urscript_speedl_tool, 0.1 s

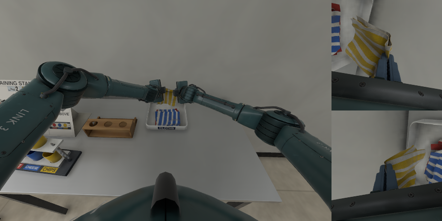R 67 414 616, -19 48 86, 11 88 -46, 2. L -27 409 619, 20 47 86, -17 -85 51, 3. Base. Head 0 43. Camera 582, 0 68 73, 100 0 0

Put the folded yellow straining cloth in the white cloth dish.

speedl(in_tool([-0.007, 0.053, 0.037, 0.06, 0.08, -0.04]), a=5) # right
rq_move(252) # right
speedl(in_tool([0.012, -0.055, 0.038, -0.01, 0.02, -0.14]), a=5) # left
rq_move(251) # left
set_base([0.000, 0.000, 0.00])
set_head([0.00, 0.00])
